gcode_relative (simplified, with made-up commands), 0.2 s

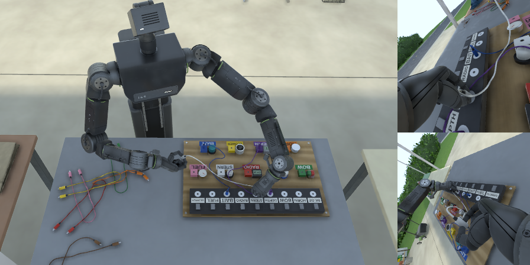R 385 51 209, -46 88 -11, 75 33 -57, 3, tips 14 28 90, 15 48 91, 6 38 53, -8 36 47, -18 35 43. L 564 329 57, -6 -3 -100, -38 93 0, 2, tips 10 -28 105, 17 -47 105, 5 -38 53, -8 -36 47, -18 -35 43. Base. Camera 1162 -169 1436, -57 21 -79, 31 95 3

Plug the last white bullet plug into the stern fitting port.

T1 G91 G1 X0.0 Y0.0 Z0.0 A0.0 B0.0 C0.0 S0.0
T2 G91 G1 X-0.2 Y0.1 Z-1.0 A0.0 B0.0 C0.0 S0.0
